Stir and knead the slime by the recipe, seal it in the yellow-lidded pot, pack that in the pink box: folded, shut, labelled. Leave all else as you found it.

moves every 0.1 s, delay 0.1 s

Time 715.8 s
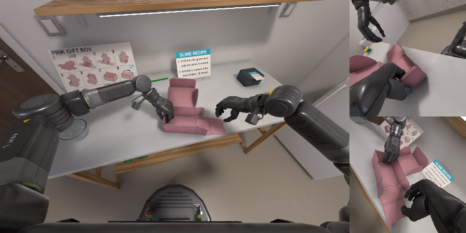C552 R551606327494600507437491577022t515529624i521565625m504566625r488566622l473568609e624583255 L484626339496600500403496524004t516462624i521442626m504444625r488447621l472446610e404567299 E500548

hold
R499499499 Lt499481492
hold
L500499499
L501499499500501500500
L501499499501503500500
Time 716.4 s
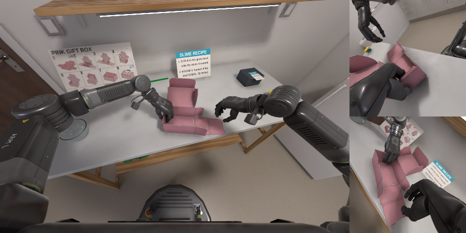C552 R550607327494600507437491577022t515529624i521565625m504566625r488566622l473568609e624583255 L484626339496600500403496525004t516462624i521442625m504444625r488447622l472446610e404567299 E500548

L502499499501505500500
L503499499500506500500
L504499499500506500500
L504499498500506500500t498481492m500504498
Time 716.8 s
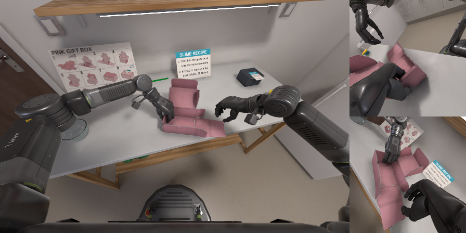C552 R550607327494600507437491577022t515529624i521565625m504566625r488566622l473568609e624583255 L485626339496600501405496531004t516462624i521442625m504444625r488447622l472446610e407568300 E500548

L503499498500505500500
L502499499500503500500
hold
hold
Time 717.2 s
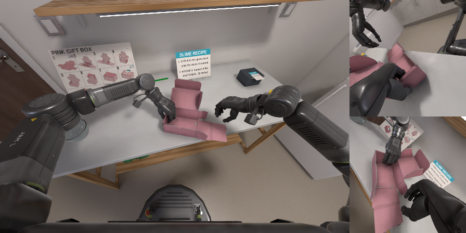C552 R550607327493600507437491577022t515529624i521565625m504566625r488566622l473568609e624583255 L486626338496600501407496537004t515462624i521442625m504444625r488447622l472446610e408568301 E500548

hold
Rt504501501i500505501m500501501
Rt527514497i501523501m500513504r500505501l499501501
Rt546532485i503550492m500536504r498527503l496510500
Rt546550469i504561480m500567491r496556493l492526496
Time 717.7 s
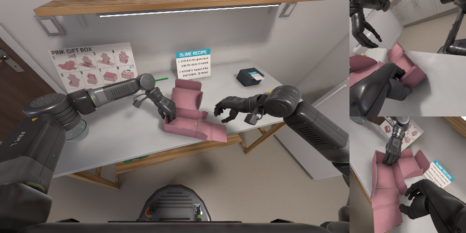C552 R550607327493600507437491577026t531535624i522579627m504573628r487569622l472569609e624583255 L486626338496600501407496537004t515462624i521442625m504444625r488447622l472446610e408568301 E500548

Rt522557457i504553472m501568478r495567478l490541486
Rt498548461i502528481m501546478r497547478l491539482 Lt497482492r500503498
Rt487529477i501510492l495528481
Rt495509492i500500501m500503497
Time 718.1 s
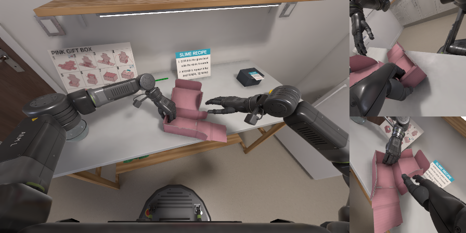C552 R550607327493600507437491577027t562601575i526639601m505647609r482639603l461616592e624583255 L486626338496600501407496537004t515462624i521442625m504444625r488447621l472446610e408568301 E500548

Rt497496507i501492508m500474515r501492506l500503496
Rt493489514i502484513m500420512r503450519l503478514
Rt483483517i503479514m501397473r506407496l511434510
Rt476483513i502478513m501423441r506411455l516420479
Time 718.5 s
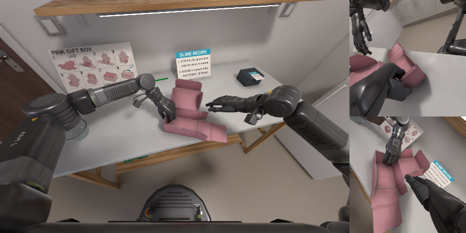C552 R550607327494600507437491577000t552592588i528624614m505570620r484589621l465595602e624583255 L486626338496600501407496537004t515462624i521442625m504444625r488447621l472446610e408568301 E500548

Rt481487507r506447442l512442454
Rt489492504i500493504l508480457
Rt497496501i500497501m500501493r500499487
Rt499498500i500499500r500501494
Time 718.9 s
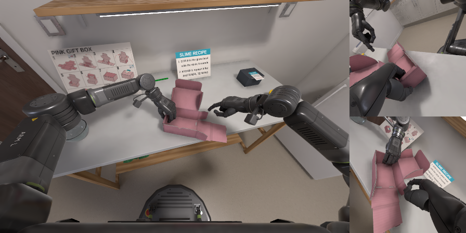C552 R550607327494600507437491577000t533579595i529610621m505540565r490537563l478537556e624583255 L486626338496600501407496537004t515462624i521442625m504444625r488447621l472446610e408568301 E500548

R510503502499502498500r500501495l501500498 Lt498491497i500506498m500502499r500501499
R529511507497506496500 Lt500501500i500501500m500501500r500501500
R539518511495508496500t500499500 L500499499i500499500m500499500r500499500l500499500
R533522512495508496500 L502499498500499501500t500501500i500498500m500498500r500498500l500498500
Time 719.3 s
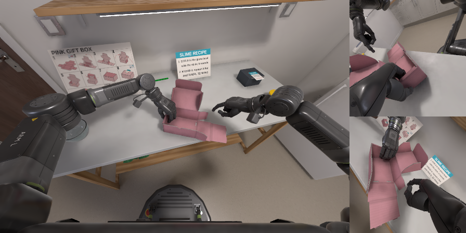C552 R558610329497600504441495581000t533579595i529610621m505540564r490537559l478537555e625582253 L486626338496600501407496537006t515464624i521442626m504444625r487447621l472446610e409568301 E500548

R517524513497506497500 L503499497500498501500t500501500i500497500m500497500r500497500l500497500
R500527512 L502500498501497501500t500502500i500497500m500497500r500497500l500496500
R488526510500501499500 L501500498501497502500t500508500i500492500m500491500r500491500l500490500
R481522508500501499500 L502500498501497502500t500513500i500487500m500487500r500486500l500482500
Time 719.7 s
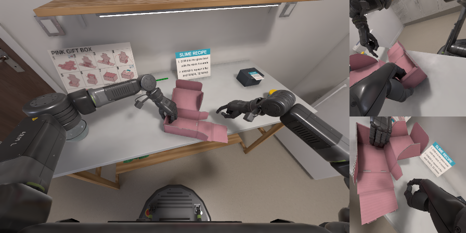C552 R563622335500600500447500585000t533578595i529610621m505540564r490537559l478537554e623586254 L487627338494600502406494533014t515467624i521437626m504439625r487442621l472441610e409568301 E500548

R478516506500503500500 L503499497501497502500t500517500i500483500m500483500r500481501l500483500
R476510503501506500500 L503500497501497502500t500515500i500487500m500485500r500487501l499482500e501494502
R479505500501505500500 L502500497r500488500l501489499
R488501499 L502499498500497501500
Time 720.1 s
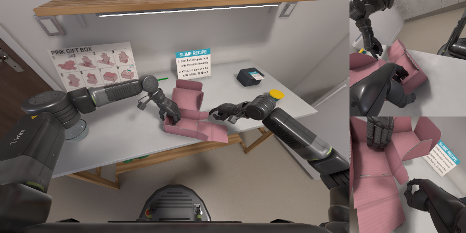C553 R554627337500600500452500588000t533578595i529610621m505540564r490537559l478537554e617593258 L489627337491600503405491530049t515485624i521421626m504421625r487424622l472419610e409565302 E500548

L502499498500497502500
L503500498501497502500
L502501497501497502500
L501501498501497501500
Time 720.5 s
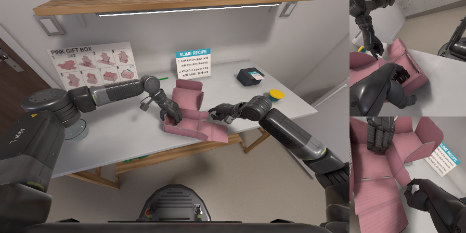C553 R553627337500600500452500588000t533578595i529610621m505540564r490537559l478537554e617593258 L490627336488599503404488525052t515486624i521420626m504420625r487419621l473417609e410565302 E500548

L501501498501498501500
L501501498
L502502498500499501500
L501504499
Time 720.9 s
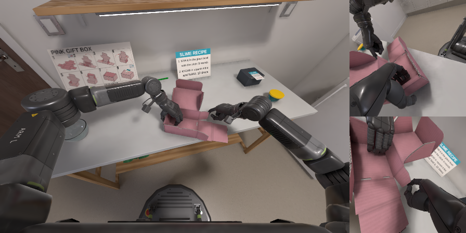C553 R554627337500600500452500588000t533578595i529610621m505540564r490537559l478537554e617593258 L491628336487599503404487523052t515486624i521420626m504420625r487419621l473417609e410565302 E500548

L500506499
L499507499
L498508499i500498500
hold
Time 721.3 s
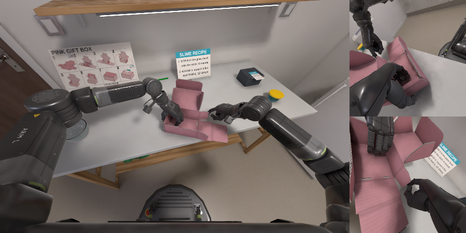C552 R554627337500600500452500588000t533578595i529610621m505540564r490537559l478537554e617593259 L492629336488599503403488523050t515486624i521422625m504421625r487419621l473417609e411566303 E500548

hold
Li500496501m501498501
Li500495501
R496500498 L497508499
R491501495500499500500 L497509499i499494501
R490501490500498500500 L497511499m500498501
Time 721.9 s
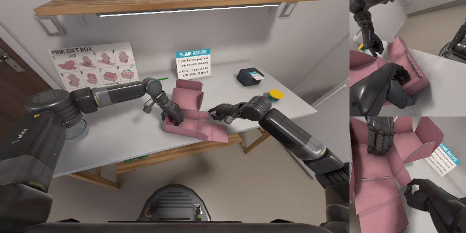C552 R553628337500600500452500588000t533578595i529610621m505540564r490537559l478537554e616594259 L492629336489599503403488522050t515487624i521422625m504421625r487419621l473417609e411566303 E500548

R495500486 L497512499i499493501
R500499484 L497513499m500497501
R500499484 Li499492501
R498499484 Li499491501
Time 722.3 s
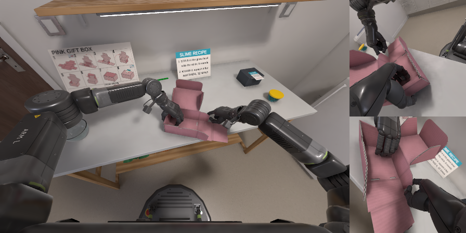C552 R551628331500600500451500587000t533578595i529610621m505540564r490537559l478537554e619593256 L492629337489599502403489522050t515487624i521423625m504421625r487419621l473417609e411566303 E500548

R494499483i500500501 Li499490501m500496501
R490499483
R486499484i500499501 Li499489501m500495502
R481499487 Li499488501
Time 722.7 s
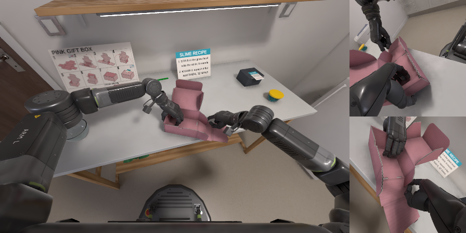C552 R548628324500600501451500587000t533578595i528611621m505540564r490537559l478537554e619593253 L492629337490599502403489522050t515487624i521423625m504421625r487419621l473417609e411566303 E500548

R476499491
R473499497i501499500 Li499487501m500495502
R473500503
R475500509i502501499 Li499487500
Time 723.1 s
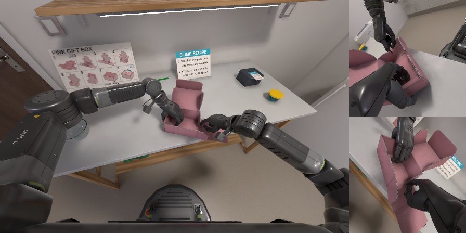C552 R539627321500600500451500587000t533578595i528609622m505540564r490537559l478537554e613599258 L492629337490599502403489522050t515487624i521422625m504420625r487419621l473417609e411566303 E500548

R479500514 Li499486500m500495501
R484500517i502502499
R489500519
R493500516i501503499 Li499486500
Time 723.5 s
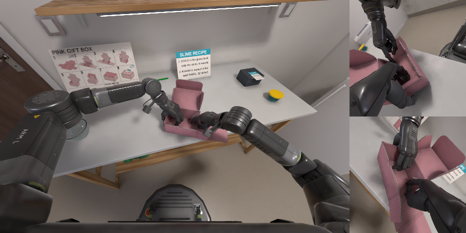C552 R531628326500600500451500587000t533578595i529608622m505540564r490537559l478537554e606603266 L492629337490599503403489523051t515487624i521421625m504420625r487419621l473417609e411566303 E500548

Li499485500m501495501
hold
hold
hold
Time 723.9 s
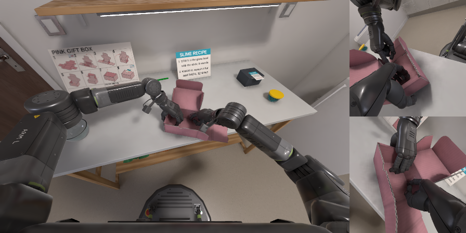C552 R530628329500600500451500587000t533578595i530610621m505540564r490537559l478537554e605603267 L492629337490599502403489523052t515487624i521421625m504419625r487419621l473417609e411566303 E500548

Ri499502499
Li498485499
Lm500497501
Li498484499
Li498485500m500497502
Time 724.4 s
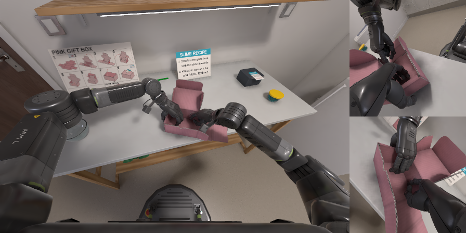C552 R530628329500600500451500587000t533578595i529611621m505540564r490537559l478537554e605603267 L492629337490599503403489523052t515487624i521420625m504419625r487419621l473417609e411566303 E500548

Ri499501500 Li499485500m500497502
hold
Ri499500500 Lm500497502
hold
R503500496
R508499485
R515499479i499500500 Li500486501m500498502
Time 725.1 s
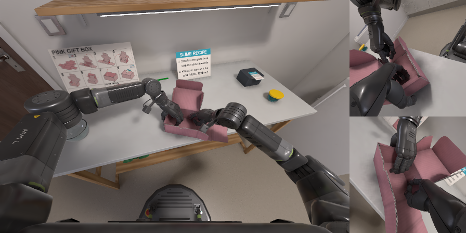C552 R531628328500600500451500587000t533578595i529610621m505540564r490537559l478537554e607602265 L492629337490599503403490523053t515487624i520419625m504419625r487419621l473417609e411566303 E500548

R520500481
R523500488499500500500 Lm499498502
R523500495i501500500 Li501486500
R522501500
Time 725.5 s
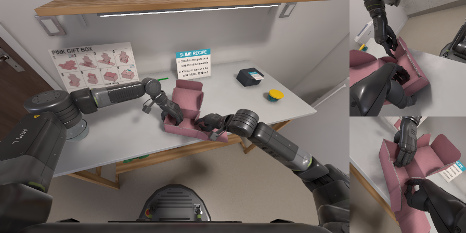C552 R539627321500600500451500587000t533578595i528610621m505540564r490537559l478537554e615598257 L492629337490599503403490523052t515487624i520420626m504419626r487419621l473417609e411566303 E500548

R519500504
R513500504 Li501486499
R506500503 Lm499498500
hold
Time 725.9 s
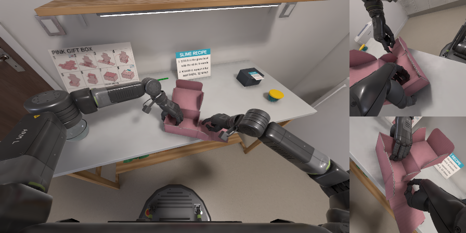C552 R545627321500600500451500587000t533578595i529610621m505540564r490537559l478537554e619594254 L492629337490599503403490523052t515487624i521420626m504420626r487419621l473417609e410566303 E500548

hold
Li501486500
hold
R500500501 Lm499498501
R500501502
Li502486500
R500500502
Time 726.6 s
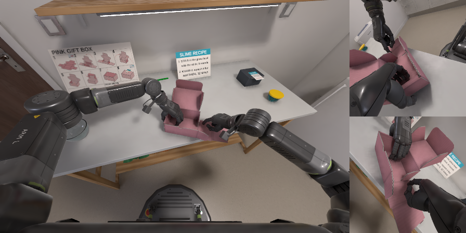C552 R545628322500600500451500587000t533578595i529610621m505540564r490537559l478537554e619594254 L492629337490599503403490522052t515487624i521419625m504419625r487419621l473417609e411566303 E500548

hold
hold
R511501500502488502500
R521501499503476504500
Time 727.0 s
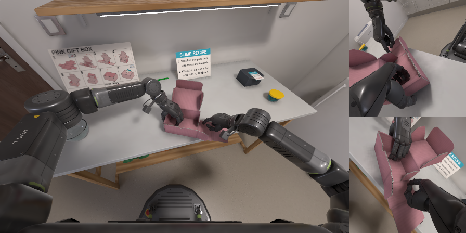C552 R547628322499600501446499584000t533578595i529610621m505540564r490537559l478537554e620593252 L492629337490599502403490522052t515487624i521419625m504419625r487419621l473417609e411566303 E500548

R528500499504470505500
R526500499505470506500
R522500497505471505500
R516499491503474504500 Li501487499
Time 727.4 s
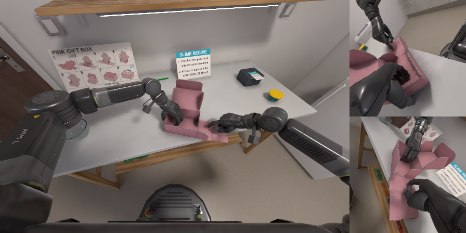C552 R556628321491599505416490554000t533578595i529610621m505540564r490537559l478537554e628581245 L492629337490599503403489522052t515487624i521419625m504419625r487419621l473417609e410566303 E500548

R506498476500482499500
R496498462497491493500
R485499459496497491500 Li500487500m500498501
R478500467497499493500
